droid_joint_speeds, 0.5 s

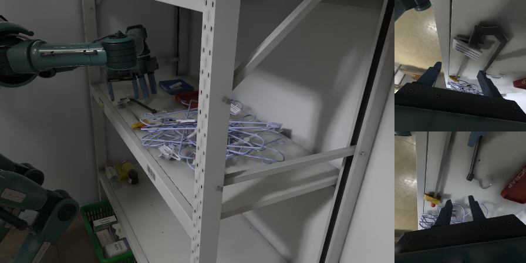R joints 100 56 -97 103 -97 97 -57, 472 -323 97, 6 -25 -97, 98 22 1, 38. L joints 59 -14 -46 59 68 -90 -55, 453 -195 51, -24 -57 -79, 93 -38 -2, 85. Torso joints 244. Base. Camera -322 -1239 507, 69 59 -42, 67 -75 5

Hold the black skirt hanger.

[-0.01, 0.00, 0.00, 0.00, 0.00, -0.01, 0.00, 0.65, 0.01, -0.01, -0.01, -0.01, -0.01, 0.01, -0.01, 0.23, 0.000, 0.000, 0.000, 0.000]
